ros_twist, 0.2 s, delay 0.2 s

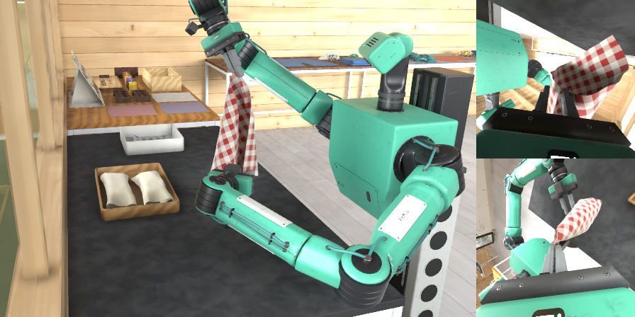R 491 -80 437, -32 38 -87, 55 -67 -50, 2. L 494 -1 181, -65 -75 -9, 76 -65 0, 25. Base. Camera 921 1135 649, -32 -89 -33, -94 33 2

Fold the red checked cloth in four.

right_twist: {linear: {x: 0.000, y: 0.000, z: 0.000}, angular: {x: 0.00, y: 0.00, z: 0.00}}
right_gripper: {position: 0.000}
left_twist: {linear: {x: -0.004, y: -0.001, z: 0.001}, angular: {x: 0.00, y: 0.00, z: 0.00}}
left_gripper: {position: 0.025}
cmd_vel: {linear: {x: 0.000, y: 0.000}, angular: {z: 0.00}}
